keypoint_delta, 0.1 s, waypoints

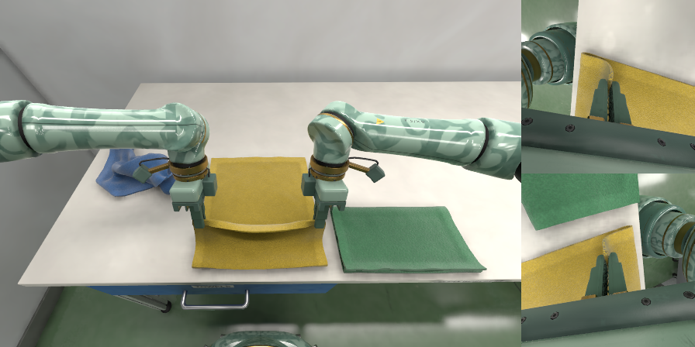R 128 443 214, 0 93 -37, 1 -37 -93, 4. L -134 443 214, 0 93 -36, 0 36 93, 4. Base. Head 0 52. Camera 1322, 0 79 62, 100 0 0

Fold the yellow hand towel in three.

R500519521500496491500498499 L500521526500494481500495490 B500500500 E499500
